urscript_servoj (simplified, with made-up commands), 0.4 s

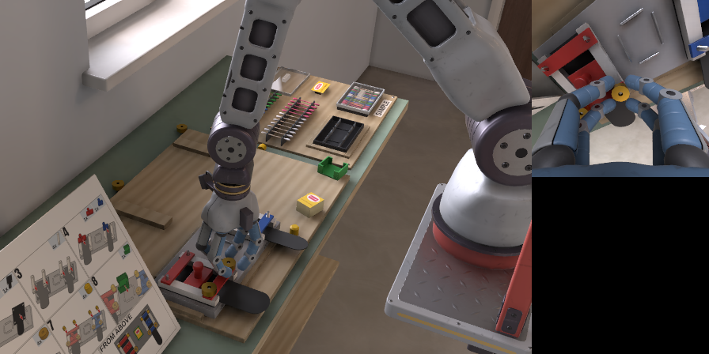R joints -18 40 130 -1 11 138, 647 129 70, 0 0 -100, -48 -88 0, 13, tips 18 -15 147, 18 14 147, -18 15 147, -18 -15 146. Torso joints 462. Camera 245 1003 899, 30 -77 -56, -91 -40 6
servoj([-0.3192, 0.6908, 2.2607, -0.0110, 0.1895, 2.4053])
rq_move(229)
set_thumb([0.018, -0.015, 0.147])
set_index([0.018, 0.014, 0.147])
set_middle([-0.018, 0.015, 0.147])
set_ring([-0.018, -0.015, 0.146])
set_torso([0.462])

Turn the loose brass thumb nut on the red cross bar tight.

servoj([-0.3173, 0.6784, 2.2654, -0.0082, 0.1958, 1.6011])
rq_move(228)
set_middle([-0.018, 0.014, 0.147])
set_ring([-0.018, -0.014, 0.146])
